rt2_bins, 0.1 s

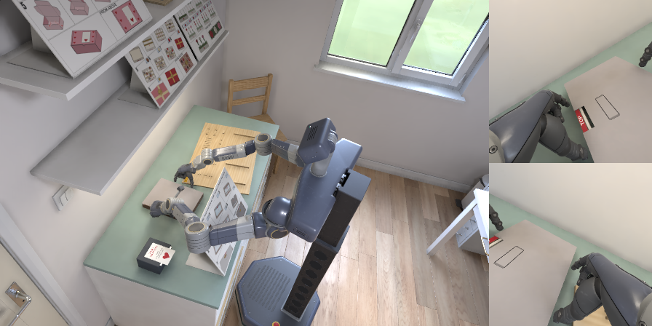R 701 29 43, -4 22 -98, 98 20 1, 60, tips 15 -4 124, 15 98 126, 6 44 74, -9 40 65, -21 39 59. L 659 246 41, 5 -21 -98, -98 -20 -1, 60, tips 15 4 125, 15 -98 126, 6 -43 74, -10 -40 66, -21 -39 59. Base. Camera -104 936 1422, 31 -64 -70, -85 -52 9

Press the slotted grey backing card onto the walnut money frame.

0 128 129 130 123 127 128 95 128 128 128 128 128 128 128 128 128 128 128 128 128 128 128 128 127 131 133 129 128 95 128 128 128 128 128 128 128 128 128 128 128 128 128 128 128 128 128 128
